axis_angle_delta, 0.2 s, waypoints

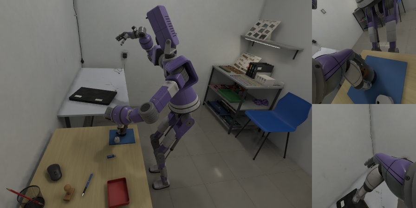R 390 -461 555, 74 8 -67, 31 -92 23, 96, tips 15 -12 123, 21 106 124, 4 106 125, -13 107 122. L 391 132 43, 0 0 -100, 63 78 0, 51, tips 15 -12 124, 25 -78 125, 7 -79 125, -10 -43 56. Base. Camera 432 1118 847, -23 -84 -50, -97 21 10

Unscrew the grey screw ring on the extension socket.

right position: 0.1 0.0 0.0; rotation: -0.35 0.78 -0.52 0.3
left position: 0.1 0.2 -0.6; rotation: 0.01 0.00 1.00 47.0; gripper: 3.7; thumb: 0.2 -2.9 -0.5; index: -0.2 1.5 -0.2; middle: -0.1 1.4 -0.3; ring: 0.0 0.0 0.0
base: 0.0 0.0 0.0
